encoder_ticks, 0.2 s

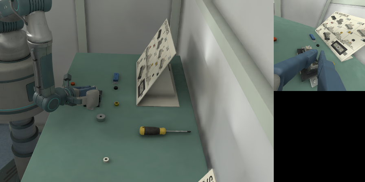R joints 28 60 125 75 71 -14, 412 52 890, 19 94 -30, 98 -15 14, 7. Torso joints 246. Camera 1051 -894 1601, -35 77 -53, 90 43 3
2370,2728,3473,2899,2858,1891,7,246

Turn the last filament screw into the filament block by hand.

2370,2728,3473,2899,2858,1891,7,246
